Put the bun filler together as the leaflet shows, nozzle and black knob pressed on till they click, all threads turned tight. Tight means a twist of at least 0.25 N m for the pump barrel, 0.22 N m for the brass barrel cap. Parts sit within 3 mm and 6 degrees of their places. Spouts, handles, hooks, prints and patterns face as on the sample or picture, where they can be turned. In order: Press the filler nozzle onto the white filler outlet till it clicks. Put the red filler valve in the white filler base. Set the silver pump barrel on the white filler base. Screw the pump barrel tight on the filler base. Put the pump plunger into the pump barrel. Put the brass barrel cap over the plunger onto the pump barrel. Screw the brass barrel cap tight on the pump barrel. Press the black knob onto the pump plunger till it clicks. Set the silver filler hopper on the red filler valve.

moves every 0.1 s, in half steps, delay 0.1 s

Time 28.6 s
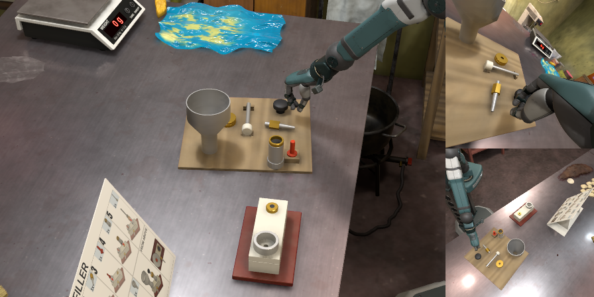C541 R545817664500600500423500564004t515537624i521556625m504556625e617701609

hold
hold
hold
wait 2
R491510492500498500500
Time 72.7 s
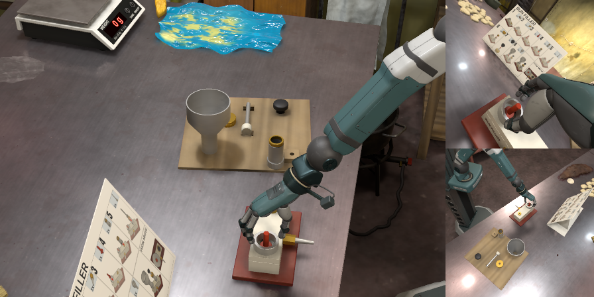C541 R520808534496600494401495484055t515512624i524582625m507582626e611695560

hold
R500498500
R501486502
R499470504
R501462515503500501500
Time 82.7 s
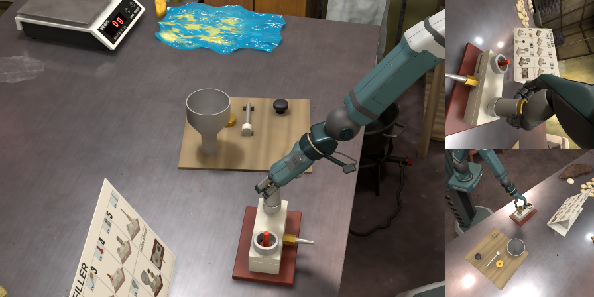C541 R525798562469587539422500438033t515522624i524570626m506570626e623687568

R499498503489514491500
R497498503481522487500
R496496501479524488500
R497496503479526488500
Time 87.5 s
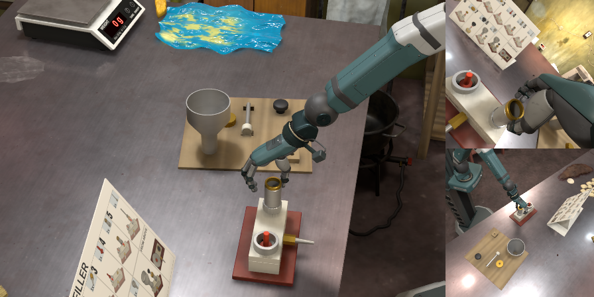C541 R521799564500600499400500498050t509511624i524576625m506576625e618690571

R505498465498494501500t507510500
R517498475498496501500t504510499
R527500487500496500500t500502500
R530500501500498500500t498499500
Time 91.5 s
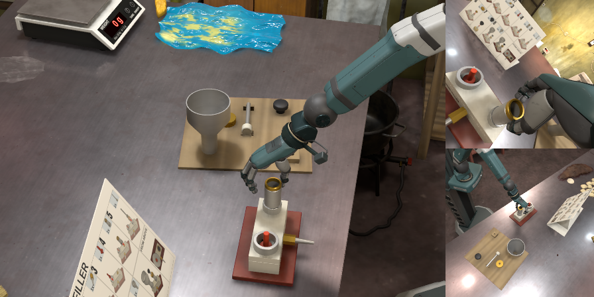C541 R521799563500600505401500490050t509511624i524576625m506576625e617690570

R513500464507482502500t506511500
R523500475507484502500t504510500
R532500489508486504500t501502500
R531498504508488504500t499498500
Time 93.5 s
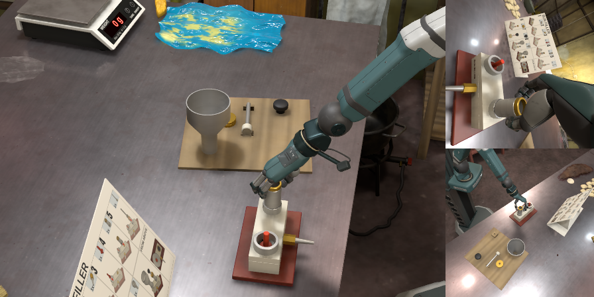C541 R525799563483594531413500451044t515517624i524576626m506576625e621688569

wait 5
Rt500505500i500495500m500496500
hold
Ri500495500m500496500
Rt500499500i500494500m500496500
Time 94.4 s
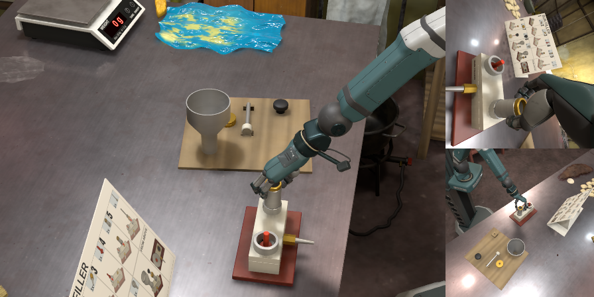C541 R525799563483594531413500451038t515520624i524572626m506574625e621688569

Ri500499500m500496500
Rm500496501
Rm500496500
Rt500508499i499494499m500497499
Rt501521495i499488497m500492496
Rt502530492i498483496m499487495
Rt503527492i498485496
R500500500t503527492i498484496
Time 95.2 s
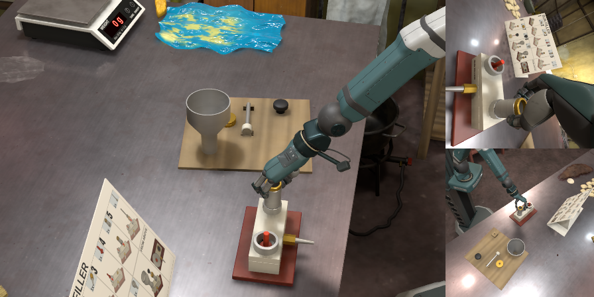C541 R525799563483594531413500451032t515522624i524569626m506569625e621688569

Rt503527492
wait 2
R499500503495506497500
R499500503490514495500
R499500503487518494500
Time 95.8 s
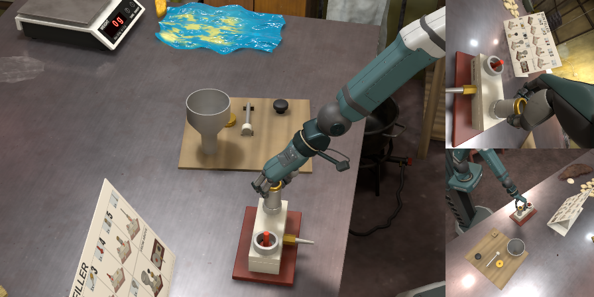C541 R525799563485595529411500454031t515522624i524569626m506568625e621688569

R497500503487518494500
R497500503487518494500
R499500503486518496500
R499500504486518496500
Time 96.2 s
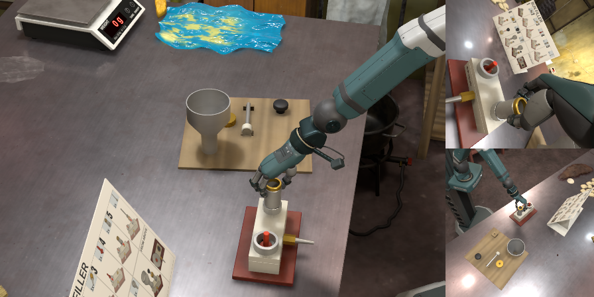C541 R524799563493598521406500466031t514522624i524569626m506568625e620689569

R499498504486518496500
R499500503486518496500
R499500503487518498500i498483495
R499500504487518498500
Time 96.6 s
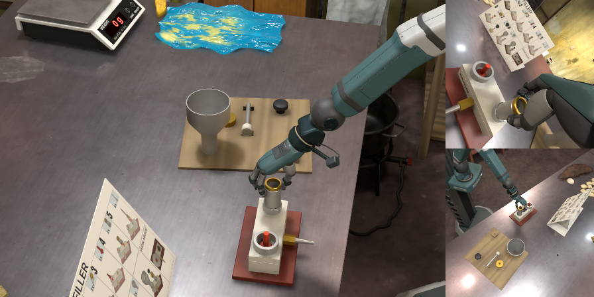C541 R524799563497599512402500479031t515522624i524569626m505568625e620689570

R499500504489518498500
R499500503493512498500t504529491m500488496
Rt504533489i497481494m500486495
Rt504537486i497479493m500485494
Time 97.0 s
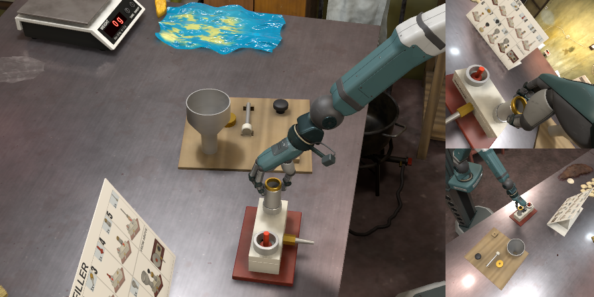C541 R524799563500600505401500489031t515522624i525569626m506568624e620689570

Rt504538485i496478492m500484494
R500498500498502501500
R500498500494508500500
R499500503489516499500
R499500503487520500500
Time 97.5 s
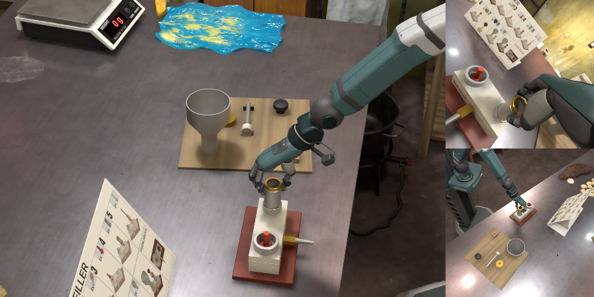C541 R524799563500600504400500492030t515523624i523569626m506568624e620689570

R499498503485520501500
R499500503485520501500
R499500503486520503500
R501500502486520503500
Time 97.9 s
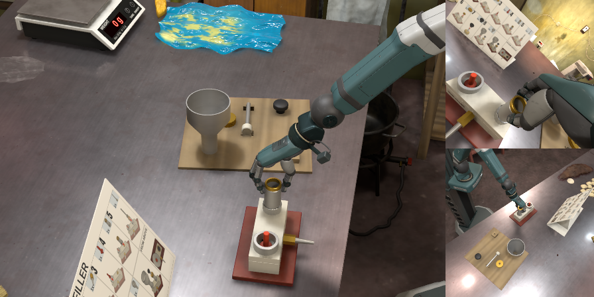C541 R524799564500600493400500506030t515523624i523569626m506567624e620689571

R501500502486520503500
R500500500490512501500t504535487i498479493m500486496
Rt503529490i498482494m500490497
Rt503528491i498483495
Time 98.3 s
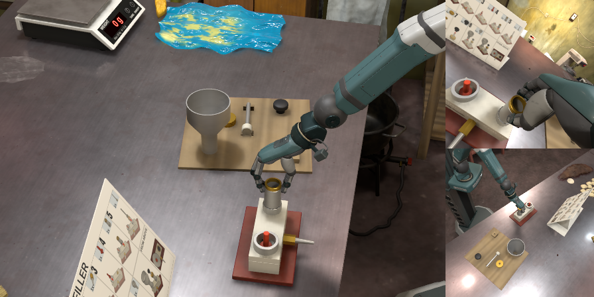C541 R525799564497599485402500519030t515523624i523569626m506567624e620689571

Ri498483495
R499500498498502501500m500491497
R500500500494508502500
R500500500489516504500
R500500500485520505500
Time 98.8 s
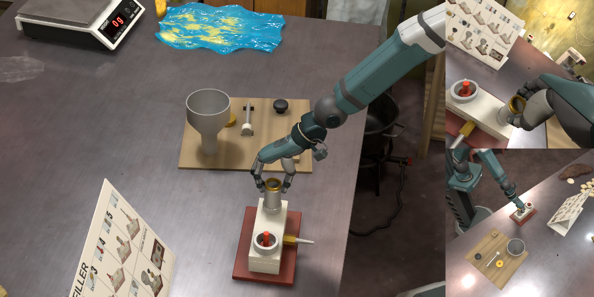C541 R525799564496598483402500521031t515522624i524569626m507567624e620688571

R501500502485520505500t503530490i498482494m499490497
R501500502485520505500t504533488i497480493m499488496
R500500500485520505500t505537486i497479493m499486496
R500500500484518508500t506539485i496478492m500485495
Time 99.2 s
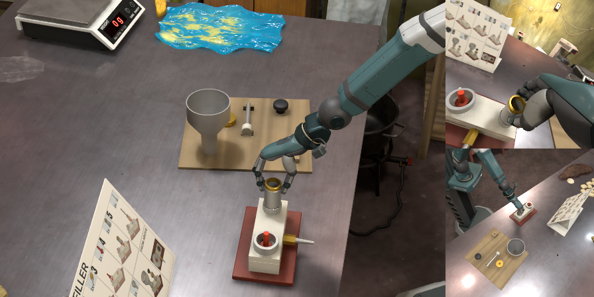C541 R525799564490596473406500535031t514522624i524568626m506567624e621688572

R500500500485518507500i497478492
R500500500491512505500
hold
hold
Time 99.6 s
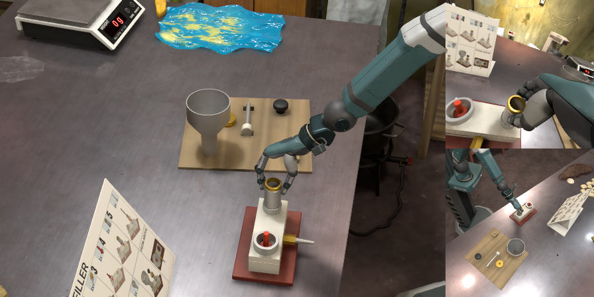C541 R525799564483592466411500546030t514522624i524568626m507567624e621688572

R499500498493506504500
R499500498487514506500
R500500500486516509500
R500502500484516510500
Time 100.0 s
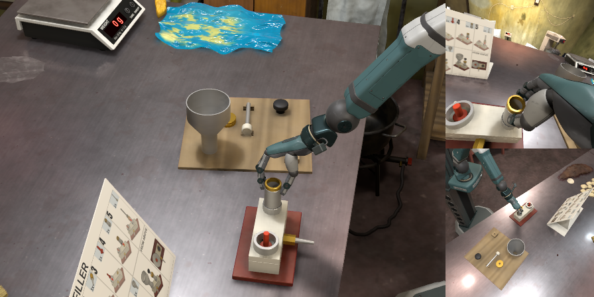C541 R525799564479590463413500550030t514522624i524568626m507567624e621688572

R500502500485514511500
R499502498487514511500
R499500498490508508500t508539484
hold
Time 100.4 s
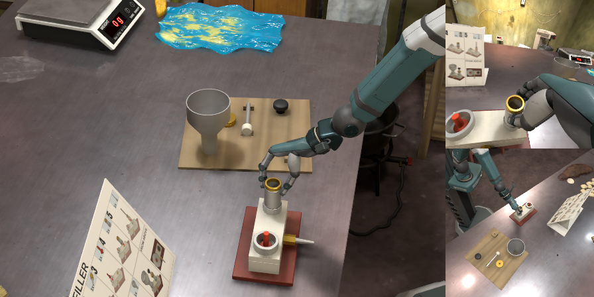C541 R525800564468584456420500560031t513522624i524568626m507568624e621688572

hold
R500500500500500500500
hold
hold
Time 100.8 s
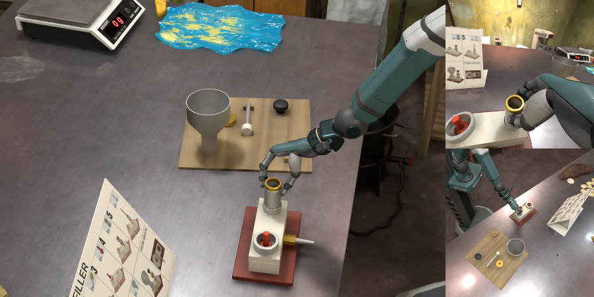C541 R525800565467583456420500560031t514522624i524568626m507567625e621688572

hold
R500500500500500500500
hold
hold
hold
